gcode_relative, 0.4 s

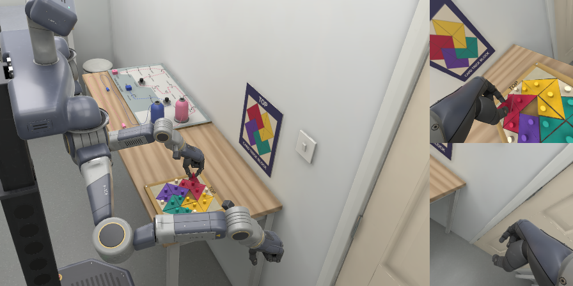R 476 -559 143, 0 0 -100, 100 0 0, 18, tips 15 24 125, 15 70 126, 7 43 74, -10 40 66, -22 39 60. L 478 -73 81, 0 0 -100, -98 18 0, 1, tips 15 -35 124, 16 -59 124, 6 -44 66, -10 -41 59, -21 -40 54. Base. Camera -54 -1153 1094, 40 71 -58, 89 -44 8

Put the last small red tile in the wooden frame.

T1 G91 G1 X0.0 Y0.0 Z0.0 A0.0 B0.0 C0.0 S17.7
T2 G91 G1 X-26.8 Y-34.6 Z-20.3 A0.3 B0.1 C2.2 S0.0
